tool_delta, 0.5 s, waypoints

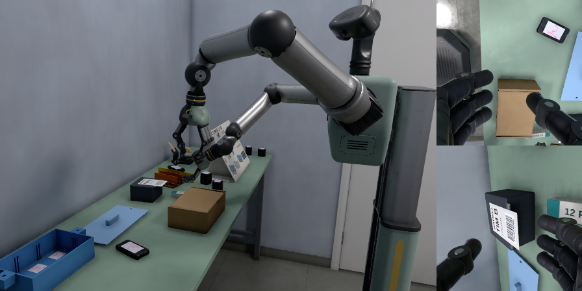R -154 481 1514, -82 54 17, 53 84 -11, 59, tips 0 -39 145, 23 38 147, 0 38 147, -23 38 147. L -75 268 1046, -7 100 4, -95 -8 30, 36, tips 0 28 145, 23 -26 147, 0 -26 147, -23 -26 147. Base. Camera 616, 1 23 97, 100 -3 0

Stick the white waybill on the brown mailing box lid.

R495502506502500500500t500500500i500500500m500500500 L502498498501501500499t500500500i500501500m500500500r500500500 B500500500
